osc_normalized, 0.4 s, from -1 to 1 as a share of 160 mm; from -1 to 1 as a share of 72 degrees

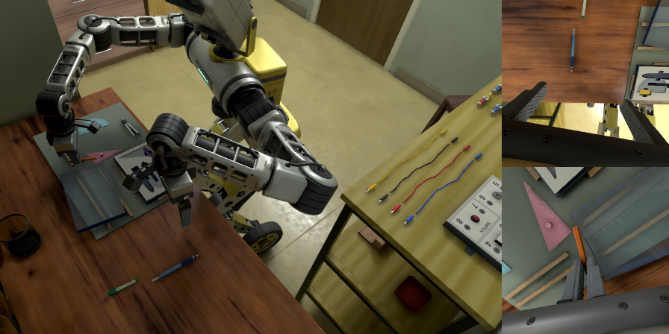R 507 -22 737, 0 0 -100, 21 98 0, 7. L 325 345 904, 0 0 -100, 0 -100 0, 110. Base. Camera 444 792 1586, -36 -53 -77, -88 47 9

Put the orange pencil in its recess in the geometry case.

[-0.304, 0.182, 0.001, 0.001, 0.000, 0.415, 1.00, 0.000, 0.000, 0.000, 0.000, 0.000, 0.000, -1.00, 0.000, 0.000, 0.000]
